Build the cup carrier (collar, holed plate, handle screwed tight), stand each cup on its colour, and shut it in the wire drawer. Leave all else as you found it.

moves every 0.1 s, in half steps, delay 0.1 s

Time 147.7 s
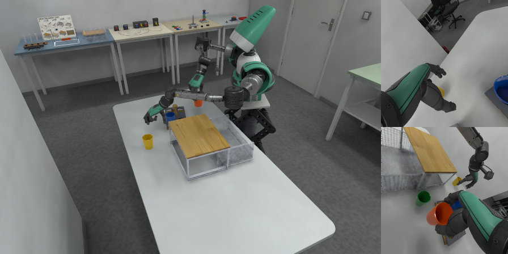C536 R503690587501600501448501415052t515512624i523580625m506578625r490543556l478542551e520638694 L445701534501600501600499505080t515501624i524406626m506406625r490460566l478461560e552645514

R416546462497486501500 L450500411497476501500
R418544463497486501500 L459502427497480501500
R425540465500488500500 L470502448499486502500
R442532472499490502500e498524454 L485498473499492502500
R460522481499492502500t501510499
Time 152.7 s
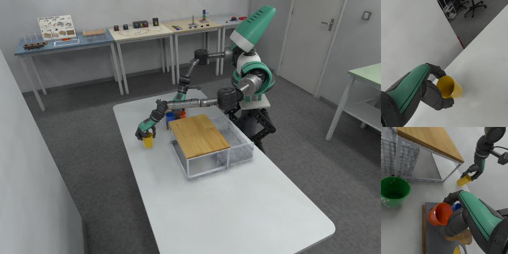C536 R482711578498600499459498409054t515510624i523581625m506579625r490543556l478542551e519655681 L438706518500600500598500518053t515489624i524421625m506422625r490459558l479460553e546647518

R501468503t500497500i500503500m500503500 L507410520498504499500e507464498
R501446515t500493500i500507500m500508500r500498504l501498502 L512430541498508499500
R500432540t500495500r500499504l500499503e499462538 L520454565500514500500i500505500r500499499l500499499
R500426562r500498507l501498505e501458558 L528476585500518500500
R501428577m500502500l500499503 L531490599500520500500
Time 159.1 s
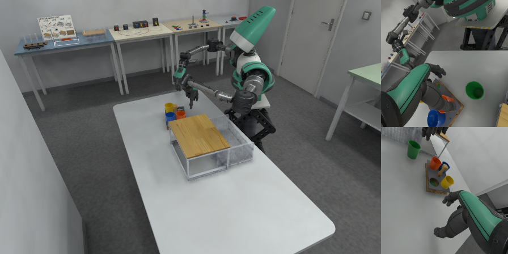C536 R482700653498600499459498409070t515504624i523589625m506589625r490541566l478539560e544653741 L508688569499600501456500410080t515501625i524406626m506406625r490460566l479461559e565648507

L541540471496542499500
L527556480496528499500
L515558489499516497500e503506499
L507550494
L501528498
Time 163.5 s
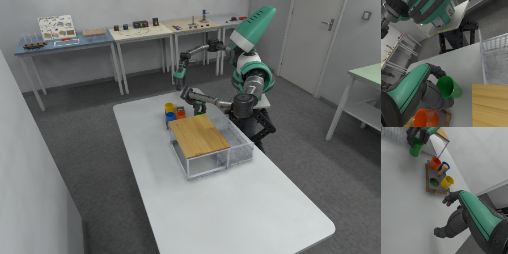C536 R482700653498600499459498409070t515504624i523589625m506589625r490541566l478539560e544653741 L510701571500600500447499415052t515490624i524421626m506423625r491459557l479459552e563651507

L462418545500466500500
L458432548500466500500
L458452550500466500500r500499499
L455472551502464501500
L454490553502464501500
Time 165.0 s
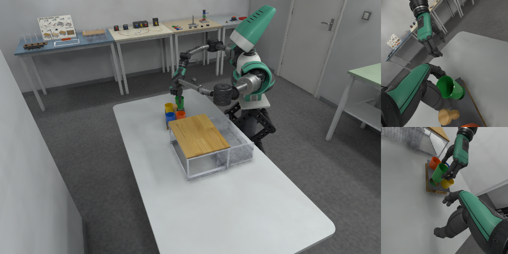C536 R482700653498600499459498409070t515504624i523589625m506589625r490541566l478539560e544653741 L479700605501600500520500402052t515490624i524421626m506423625r490458556l478458551e540647523

L500500500
hold
hold
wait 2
L498512499502498501500
L496526500503498499500
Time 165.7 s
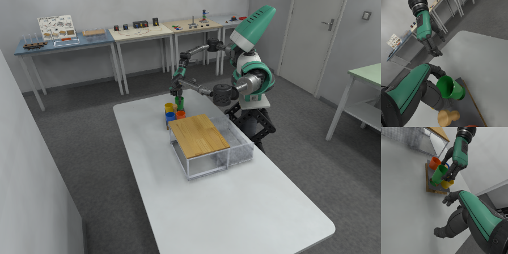C536 R482700653498600499459498409070t515504624i523589625m506589625r490541566l478539560e544653741 L479701606500600501520501402052t515490624i524421626m506423625r490458556l478458551e540648523

L497534501503500499500t502491500m500505499r500499500
L497534501
L500532500
L502528501
L502516501
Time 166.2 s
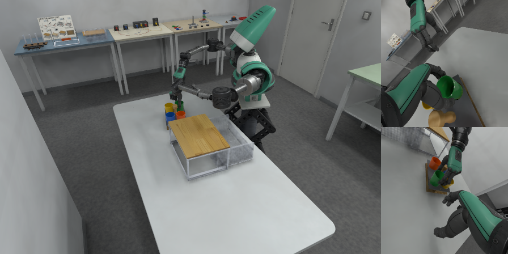C536 R482700653498600499459498409070t515504624i523589625m506589625r490541566l478539560e544653741 L478710606500600502520502402052t516490625i524421626m506423625r490457556l478458551e539652524

hold
Lt500490499m500504499
hold
Lt500492499i499504499m500503499
Lt500498500i500501500m500501500
L500498500t500501500i500499500m500499500
Lt500501500i500499500m500499500
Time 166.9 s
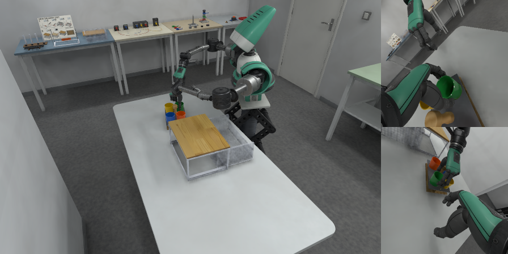C536 R482700653498600499459498409070t515504624i523589625m506589625r490541566l478539560e544653741 L478711606500600502520502402054t516491624i524421625m506422625r490457556l478458551e539652524

L500494500t500502500i500498500m500498500
L500480500t500502500i500497500m500497500e500486500
L500464500500498500500t500505500i500493500m500493500r500501501l500501501
L501448498500492500500t500506500i500492500m500490500r500500503
L500438494498484499500t499503500r500502506l500501504
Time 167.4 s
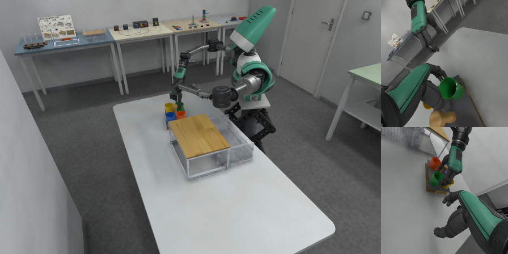C536 R482700653498600499459498409070t515504624i523589625m506589625r490541566l478539560e544653741 L478706606500600502521502402064t516495624i524415626m506417625r490457557l478459551e540649523

L492444476498474499500t499500500r500501504l500501504
L487458461498470499500r500503504l501501506
L484470451500468500500r500502503
L483472449500466500500r500501504l501501504e530478477
L484478451497468501500r500500502l500500502e523482483
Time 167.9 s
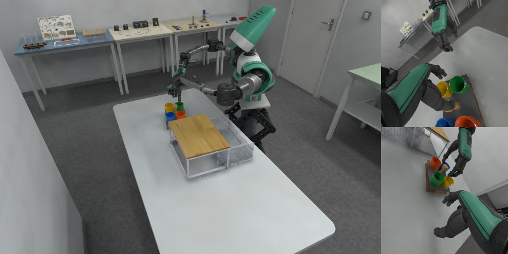C536 R482700653498600499459498409070t515504624i523589625m506589625r490541566l478539560e544653741 L475694597500600501545501411070t515496624i524411625m506411625r490461564l479461558e547643518

L487486461497472501500r500499502l500500501e520490486
L492506476498480499500
L495514490500488500500
L500518496500494500500
hold
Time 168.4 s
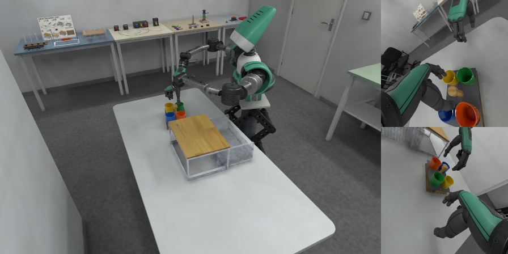C536 R482700653498600499459498409070t515504624i523589625m506589625r490541566l478539560e544653741 L473694590500600500562500421070t515496624i524411625m506411625r490460566l479461559e550643515

hold
hold
hold
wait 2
L500518500t500495500i500505500m500505500
L501536498
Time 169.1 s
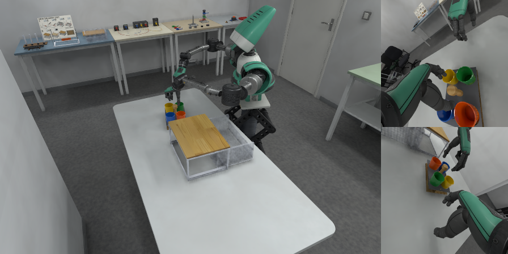C536 R482700653498600499459498409070t515504624i523589625m506589625r490541566l478539560e544653741 L473695590500600500562500421068t515495624i524412625m506412625r490460566l479461559e550643515

L501542498t500495500i500505500m500505500
L501534498t500495500i500505500m500505500
L500520500t500495500
Lt500495500i499502500
Lt500499500i500501500
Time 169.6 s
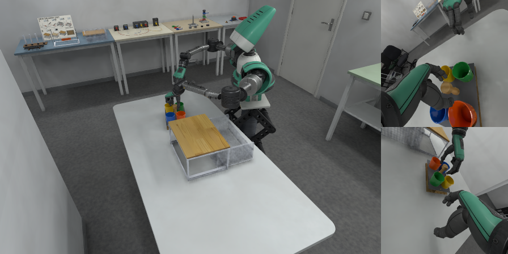C536 R482700653498600499459498409070t515504624i523589625m506589625r490541566l478539560e544653741 L473703589500600500562500421053t515487624i524419625m506419625r490460566l479461559e549646515

Lt500496500i500503500m500503500
Lt500498500
Lt500496500i500505500m500505500
Lt500496500i500505500m500505500
Li500505500m500505500
Lt499496500i500505500m500505500
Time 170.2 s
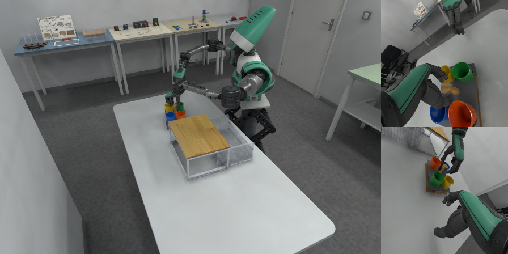C536 R482700653498600499459498409070t515504624i523589625m506589625r490541566l478539560e544653741 L473703589500600500562500421042t516482624i524425626m506425625r490460566l479461559e549646515

Lt499496500i500505500m500505500
Lt500496500i500506500m500505500
Lt500496500i500506500m500505500
L502500501t500496500i500506500m500505500
Lt500495500i500506500m500505500
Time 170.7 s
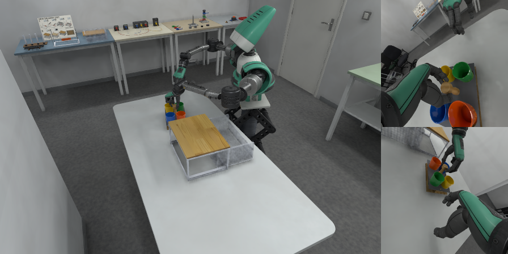C536 R482700653498600499459498409070t515504624i523589625m506589625r490541566l478539560e544653741 L473703589500600500562500421028t515477625i524434626m506434625r490460566l479461559e550646515

Lt500501500i500501500m500505500
Lt501495499i499503499m500502499
Lt501487497i499507498m500505498r500500498l500500498
Lt502480495i498509497m500507496r500500497
Lt501485496i499507497m500506497l501500497
Lt501484496i499509497m500507497r500500497
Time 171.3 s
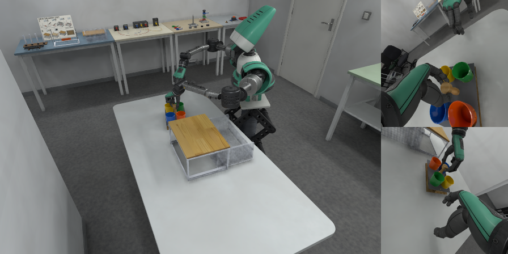C536 R482700653498600499459498409070t515504624i523589625m506589625r490541566l478539560e544653741 L473703589500600500562500421024t515475624i524436626m506435625r490460564l479461558e550646515

Li499509498r500500497l501499498
Ll500500498
Lt502484496m500508497r500500497l500500498
R500494500 L500496500t502483495i498509497l500500498
R500470500 L500484500i498510497r500500497l500499498
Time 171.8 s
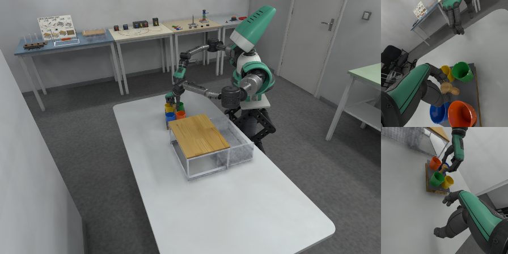C536 R482700653498600499459498409070t515504624i523589625m506589625r490541566l478539560e544653741 L473703589500600500562500422024t515475624i524436626m507435625r491460559l479460554e550646515

R500440500 L498466499t501482495l500499498
R502416501 L489444500t502480495i498511497m499510497r499499498l500499498
R502408501 L478428500t502479494m499510496e487472512
R502420501 L465418502l500499499
R500442500 L459418502498500499500r500499499
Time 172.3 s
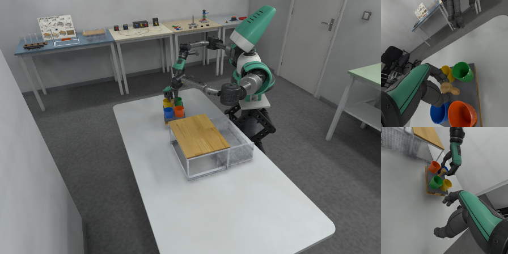C536 R482680653497600499459498409070t515504624i523589625m506589625r490541566l478539560e543647740 L469689589500600500562500421024t515475624i524436626m506436625r490459557l478459551e547641518

R500468500 L457418501
L457420501
L457420501r500498499
L459418502e473470539
L459418502e476466542
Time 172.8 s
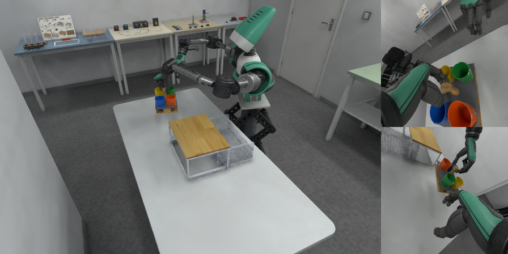C536 R482676653498600499459498409070t515504624i523589625m506589625r490541566l478539560e543646739 L457668589501600500562499421024t515475624i524436626m506436625r490457556l478458551e540635527

L459420502e476466547
L461426500
L466430500
L472444500
L480458501
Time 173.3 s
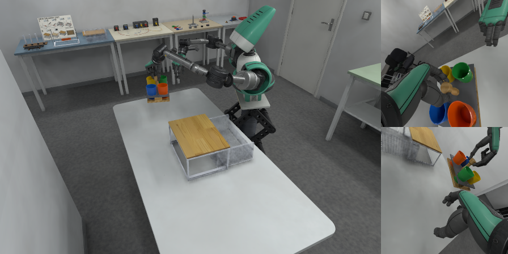C536 R482676653498600499459498409070t515504624i523589625m506589625r490541566l478539560e543646739 L447650589501600500562499421024t515475624i524436626m506436625r490457556l478458551e533628539

L489474500
hold
hold
hold
hold
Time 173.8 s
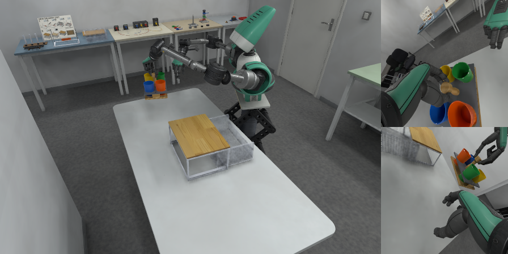C536 R482676653498600499459498409070t515504624i523589625m506589625r490541566l478539560e543646739 L445647589500600500562500421024t515475624i524436626m506436625r490457556l478458551e532627542

hold
hold
hold
B500500504
B500500512
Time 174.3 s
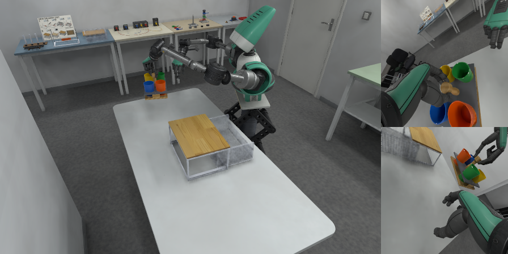C536 R482676653498600499459498409070t515504624i523589625m506589625r490541566l478539560e543646739 L445647589500600500562500422024t515475624i524436626m506436625r490457556l478458551e532627542

B499500522
B499499531
B499499539
B498500547
B498500554
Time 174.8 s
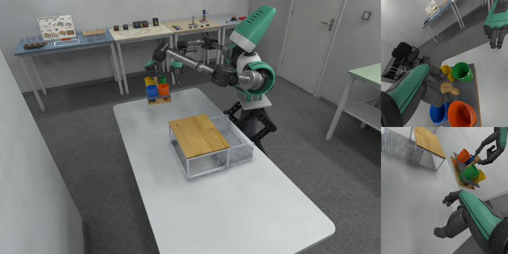C536 R480676636498600499472498404070t515504624i523589625m506589625r490541566l478539560e530646732 L453648567501600500573499431024t515475624i524436626m506436625r490457556l478458551e544627534

B498499560
B498499567
B497499572
B497499576
L504496501 B498499579
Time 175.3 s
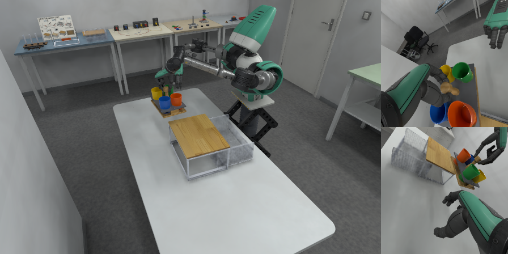C536 R483676609498600498495498400070t515504624i523589625m506589625r490541566l478539560e508646711 L473648536501600500586500450024t515475624i524436626m506436625r490457556l478458551e571627524

B498499582
B497499584
B497499584
B497499583
B497499581
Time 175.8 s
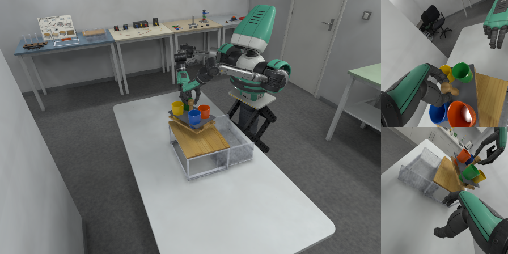C536 R497676575499600498526498403070t515504624i523589625m506589625r490541566l478539560e489646680 L509648502500600500598500478024t515475624i524436626m506436625r490457556l478458551e606627521

B497499579
B498499575
B498499571
B498499565
Lt501480494i498512496 B498499559
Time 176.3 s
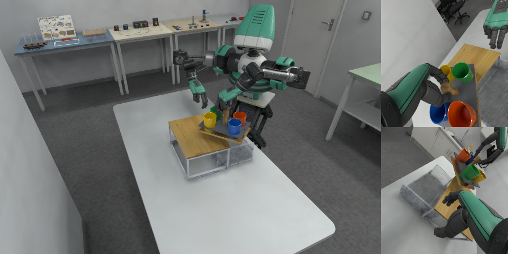C536 R516676549499600498551498414070t515504624i523589625m506589625r490541566l478539560e481646649 L548648483500600500600500506024t515475624i524436626m506436625r490457556l478458551e636627527

B498499552
B498500545
B499500537
B500500529
B500499520
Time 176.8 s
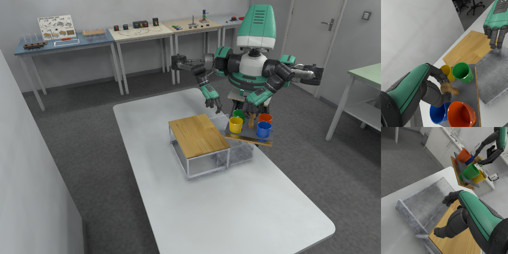C536 R531676538500600497564498423070t515504624i523589625m506589625r490541566l478539560e480646630 L573647477500600500598500521024t514475624i524436626m506436625r490457556l478458551e653627534

B499500510
hold
hold
hold
hold
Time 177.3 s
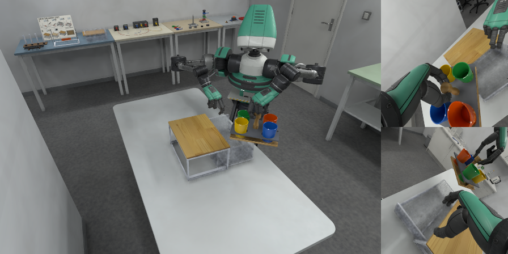C536 R533676537500600497565498424070t515504624i523589625m506589625r490541566l478539560e480646628 L575647477500600500597500523024t514475624i524436626m506436625r490457556l478458551e654627535

hold
hold
hold
hold
hold
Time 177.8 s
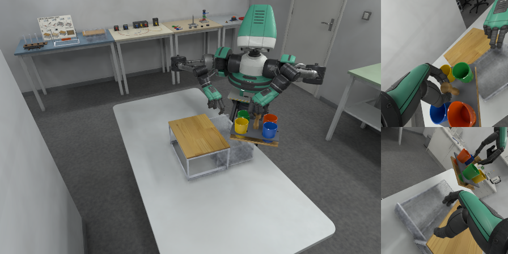C536 R533676537500600497565498424070t515504624i523589625m506589625r490541566l478539560e480646628 L575648477500600500597500523024t514475624i524436626m506436625r490457556l478458551e654627535

R481498510 L494496517500510500500
R458498520 L485496533500520500500
R435498531 L478496547500528500500
R422500537 L472494556500534500500
R422500537 L471496560500538500500
